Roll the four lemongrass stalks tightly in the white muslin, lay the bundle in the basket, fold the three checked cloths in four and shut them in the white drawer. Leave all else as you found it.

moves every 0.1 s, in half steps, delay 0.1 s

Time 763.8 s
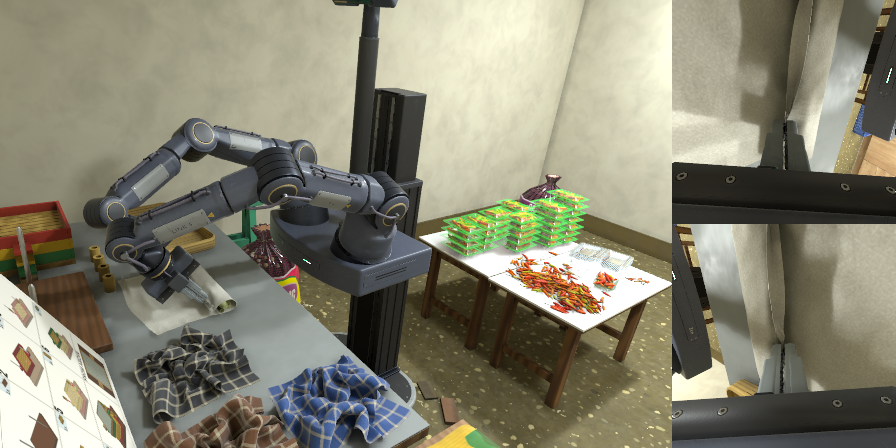C523 R412646505550577540440564452002e415574550 L434647476550577540560436548002e477569469

hold
R504502500500500500512 L504502502500500500512
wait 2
R504500502
hold
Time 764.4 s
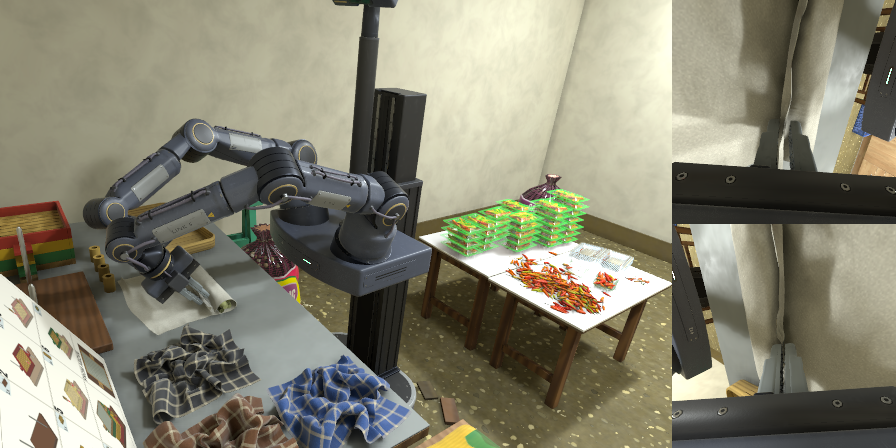C523 R412646505550577540440564453002e415574550 L434647476550577540560436548014e477569469

hold
hold
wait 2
R498502498495500506500 L500500496498500504500
R493502493493500509500 L495498491493500509500
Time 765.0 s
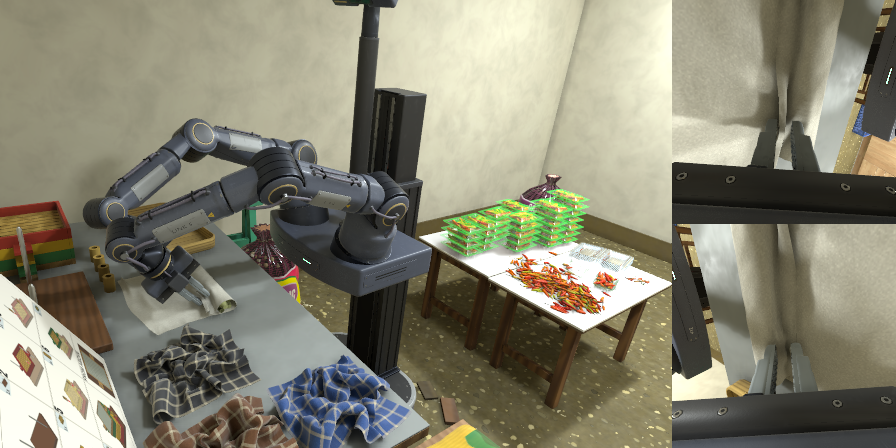C523 R412646505550577540440564453014e415574550 L434647476550577540560436548014e477569469

R489498489489500515500 L491496489489500515500
R487496487486500519500 L489494489486500519500
R491488491484500521500 L493488491484500521500
R496482496484500519500 L498480496484500521500
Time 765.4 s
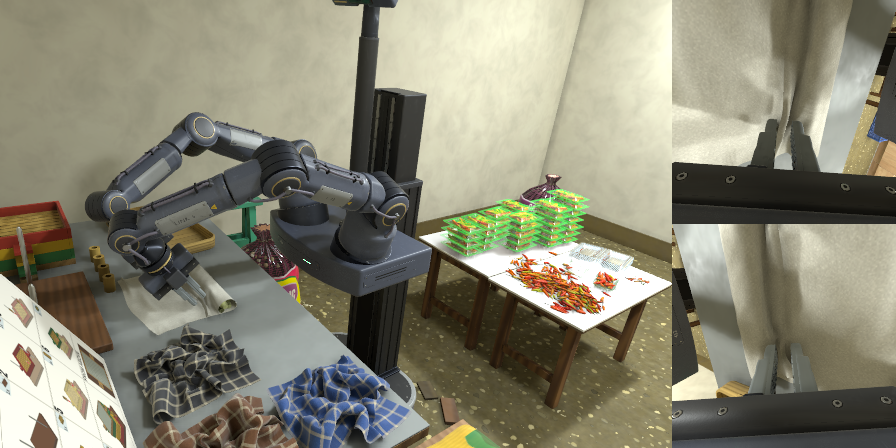C523 R409646503543584534434555448014e415570552 L432646474543584534565445552014e480565470

R502476498484500521500 L502474500484500521500
R504476500486500519500 L504476500486500519500
R504480500489500515500 L504482500489500513500
R502488500493500509500 L502488500493500509500
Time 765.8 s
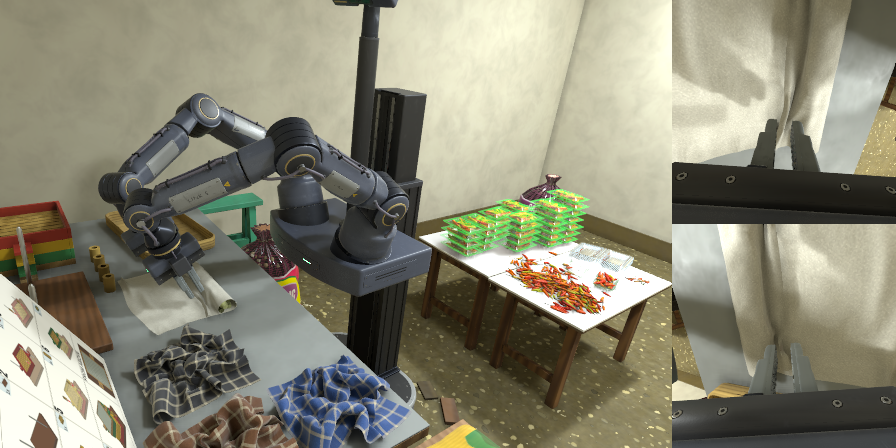C523 R408642502530592524428539443014e417558558 L431641473530592524572461557014e487554471

hold
hold
hold
hold
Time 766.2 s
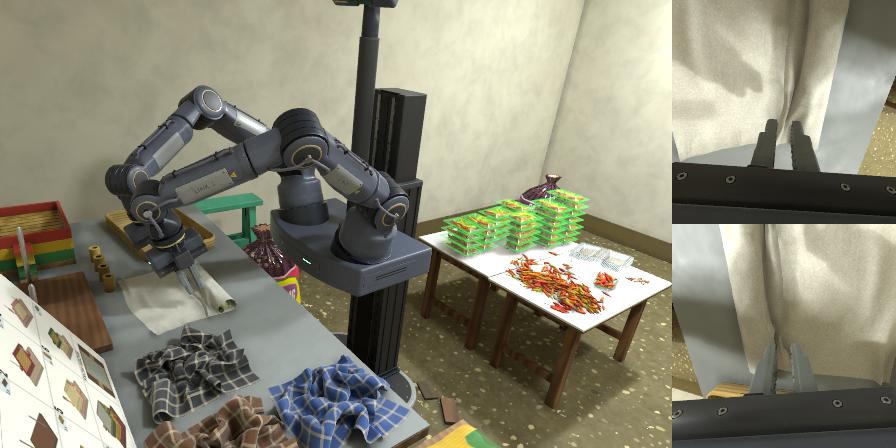C523 R408640502527594522426534442014e418555559 L431640473527594521574466558014e489551471

R509500507495500506540 L512500505495500506540
R519498514489500513540 L519500512489500513540
R528496521484500521540 L528496519484500521540
R532496523482500524540 L534496523482500524540e539460512
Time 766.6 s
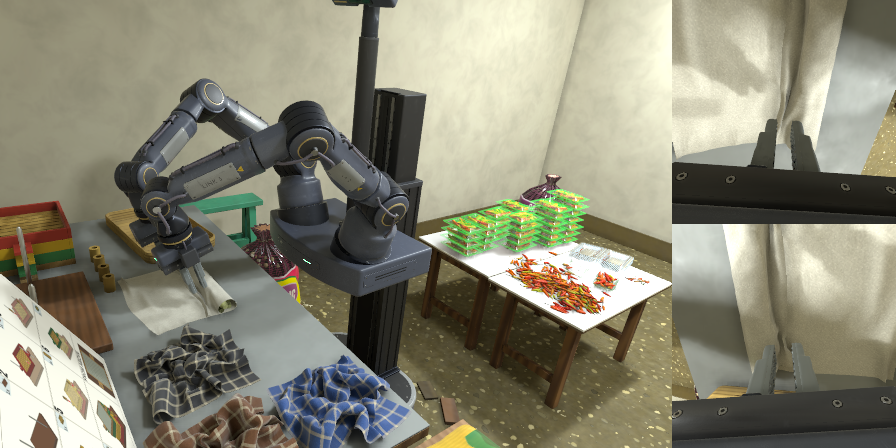C523 R410640504521596517425527440024e419551562 L433640475521596517575473560015e492547472

R536496525480500526535 L536496525480500526540
R534494525482500524500 L534496525482500524529
R526496519484500519500 L526496519486500519500
R517498512491500511500 L519498510491500511500
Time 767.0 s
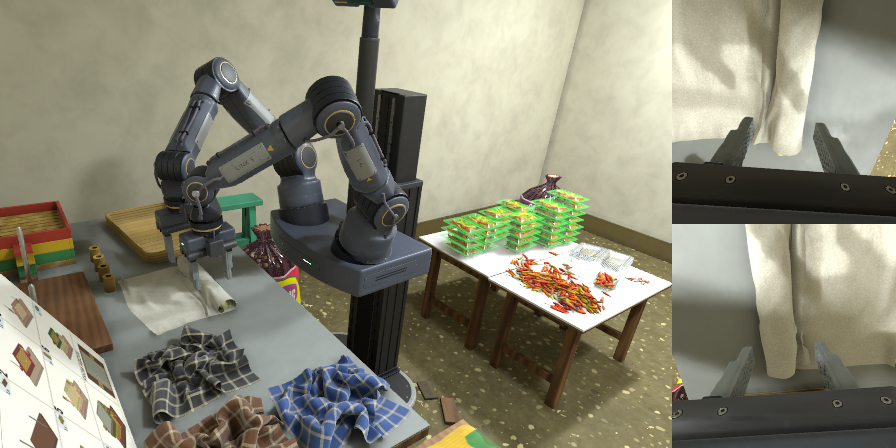C523 R416638509504600503422505438066e425538572 L440638480504600503578495562066e503536476

R510500505495500506500 L510500505495500506500
hold
L504502500
hold
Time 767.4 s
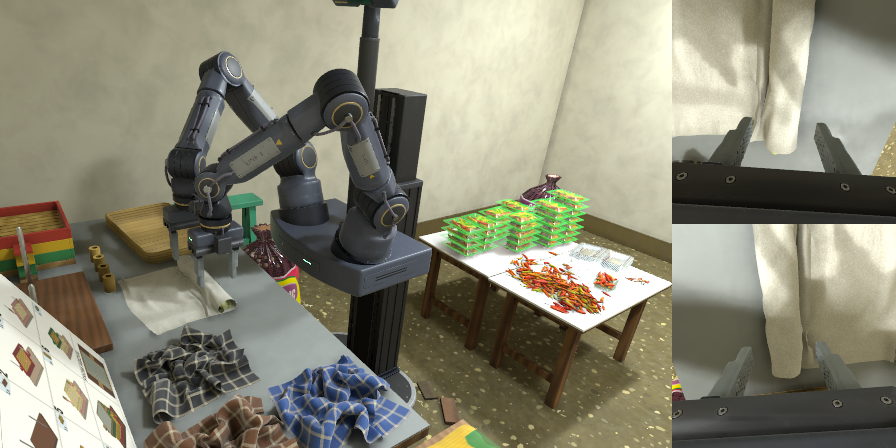C523 R418638510500600500422500438066e428534575 L441638481500600500578500562066e507532478

R502502500500500500494 L504504500500500500494
R502510500 L504510500
R502520500 L502520498
R502532500 L502530498
R502540500 L502538498
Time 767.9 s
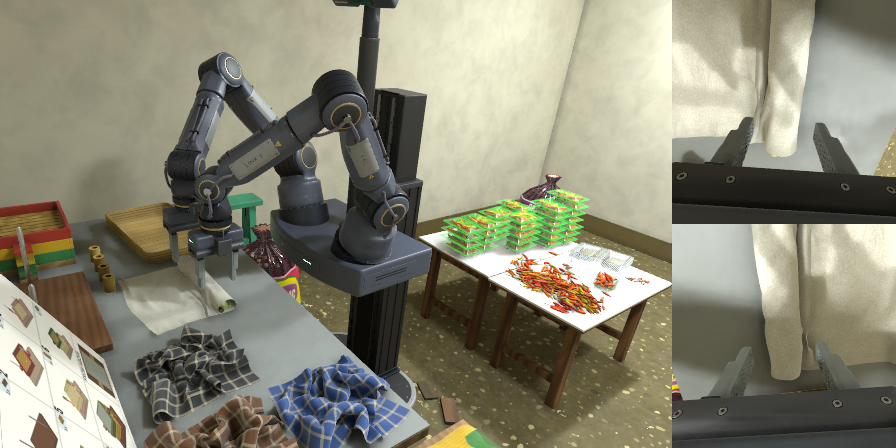C523 R418640510500600500422500438060e427535574 L441640481500600500578500562060e506533478

R502542500 L502542500
R502538500 L502540500
R502530500 L502530498
R502520500500500500497e479524490 L502520498500500502497
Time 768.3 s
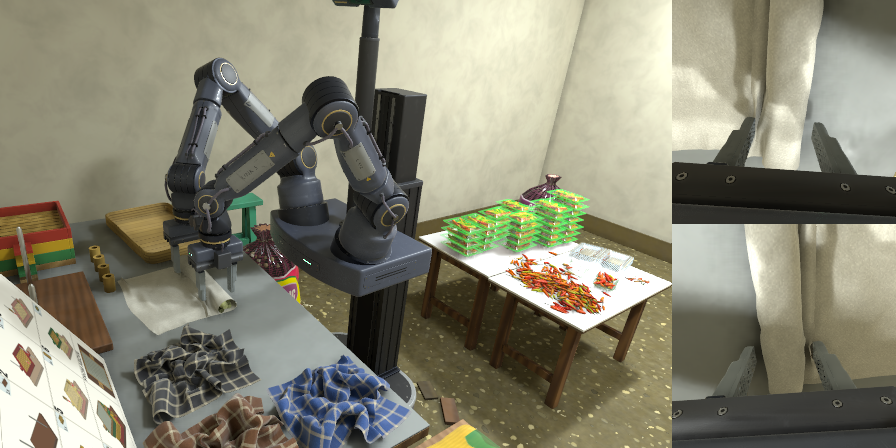C523 R417648510500600500422500438060e425538571 L441648481500600500578500562060e501536477

R502510498e480518494 L502510500500500500497
Re486514495 L502504500500500500500
hold
R504500500
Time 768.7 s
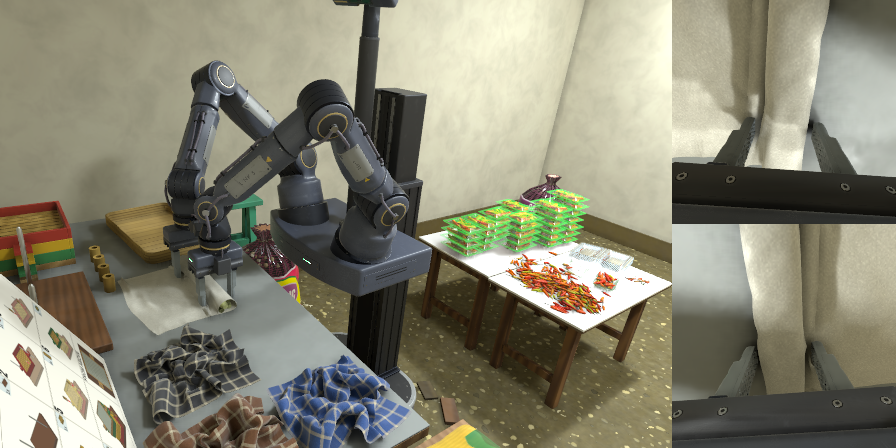C523 R417651510500600500422500438057e424540570 L441651481500600500578500562059e500537476

L504500500
hold
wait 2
R502500500502500502496 L502502500500500500496
hold
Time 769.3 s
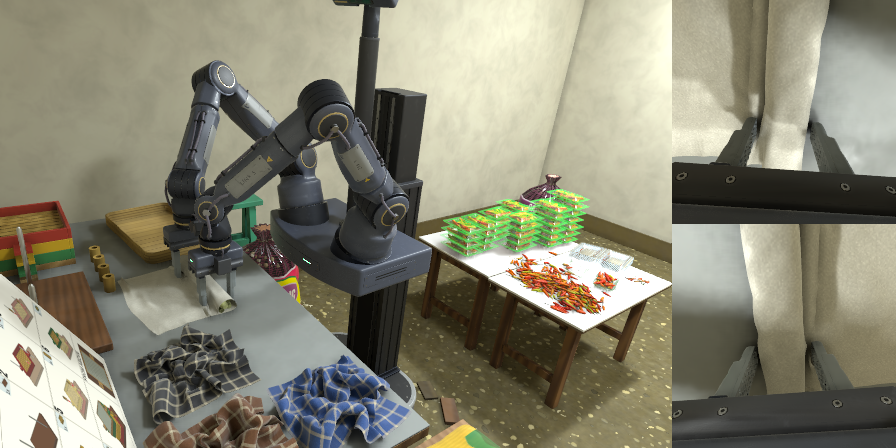C523 R417651510500600500422500438057e424540570 L441651481500600500578500562057e500537476

R504502498500500500500
hold
L504500500500500500496
R502500500500500500496
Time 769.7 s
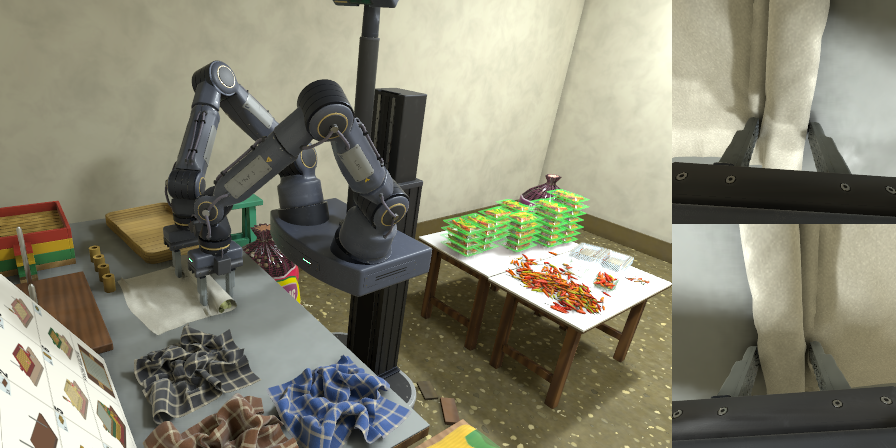C523 R417651510500600500422500438053e424540569 L441651481500600500578500562053e500537476

L504502500500500502496
R502500500500500500496 L502502500
R504502500 L502502498500500500496
R504502500500500500496
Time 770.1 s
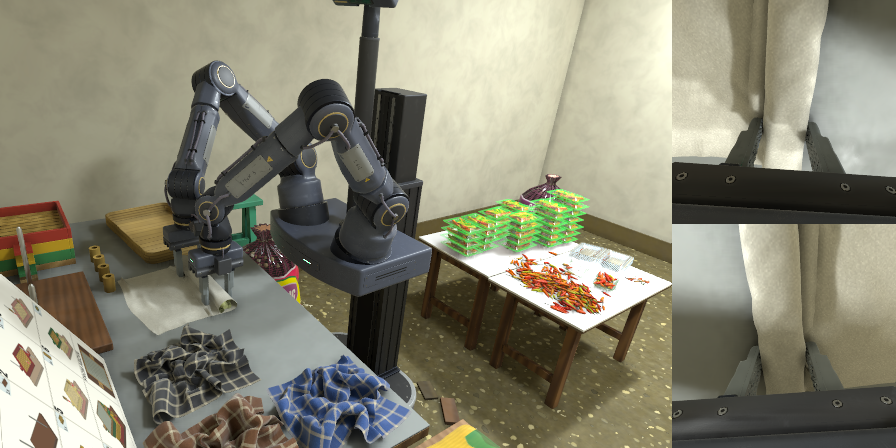C523 R417651510500600500422500438045e424540569 L441651481500600500578500562045e500537476

L504502500500500500496
R502500500500500502496
L502500500500500500496
R504502500500500500496
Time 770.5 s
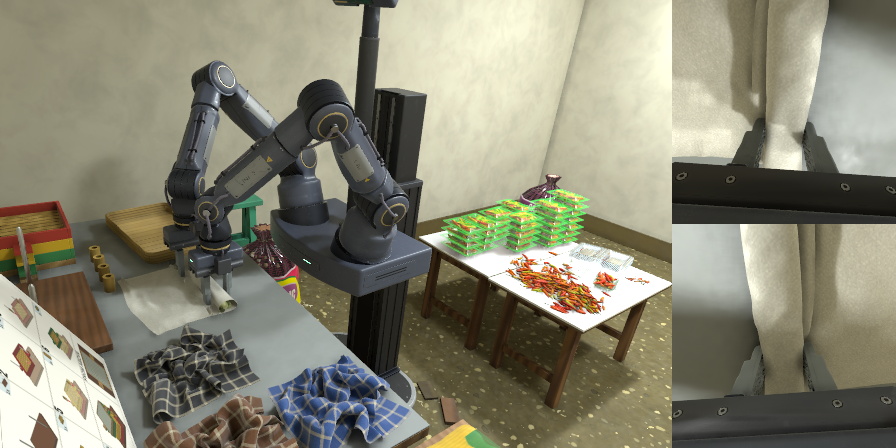C523 R417651510500600500422500438038e424540569 L441651481500600500578500562037e500537476

L502500500500500500496
R504502500500500500496
L504502500500500502496
R502502500500500500496
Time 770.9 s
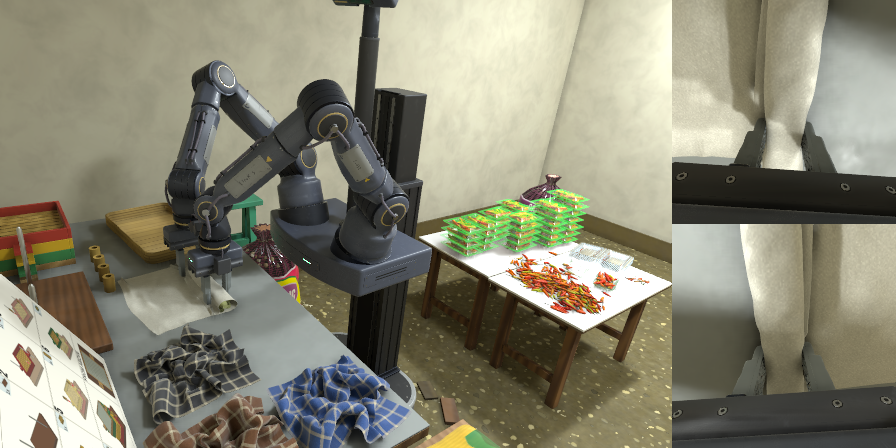C523 R417651510500600500422500438035e424540569 L441651481500600500578500562035e500537476

hold
hold
hold
hold
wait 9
